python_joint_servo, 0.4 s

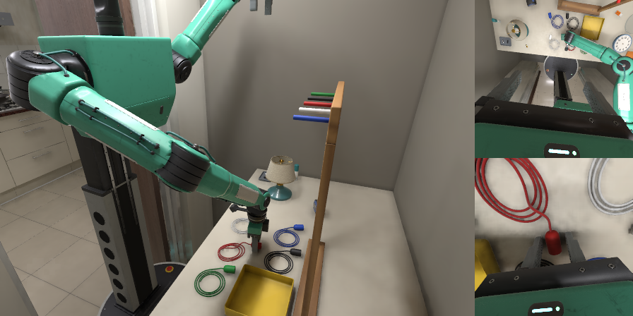R joints 64 -7 -124 60 -100 52 -115, 502 97 18, 0 0 -100, -22 98 0, 40. L joints 154 38 -116 97 139 -102 53, 458 206 812, 0 0 -100, 0 -100 0, 110. Torso joints 861. Camera 767 -602 717, -40 82 -41, 90 43 -1
right.servo_j([1.120, -0.123, -2.164, 1.041, -1.749, 0.906, -2.000])
right.gripper.move(0.040)
left.servo_j([2.681, 0.659, -2.029, 1.687, 2.425, -1.781, 0.918])
left.gripper.move(0.110)
torso.move(0.861)

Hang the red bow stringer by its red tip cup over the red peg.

right.servo_j([1.123, -0.125, -2.170, 1.046, -1.758, 0.906, -1.986])
right.gripper.move(0.002)
